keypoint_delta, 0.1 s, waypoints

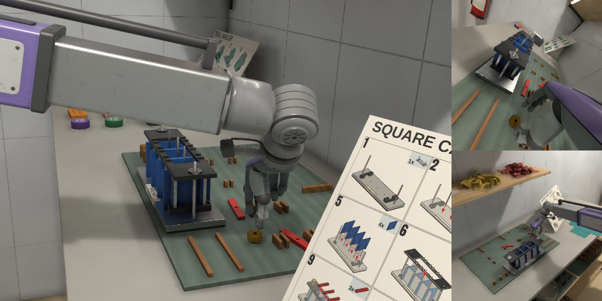R 68 366 769, 0 100 0, -13 0 99, 38, tips 15 21 122, 24 74 123, 6 74 123, -9 31 78, -18 32 70. Base. Camera 1229, 1 32 95, 100 -4 0

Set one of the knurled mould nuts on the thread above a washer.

R500515500500500496499500505t500500500i500500500m500500500r500499499l500500501 B500500500
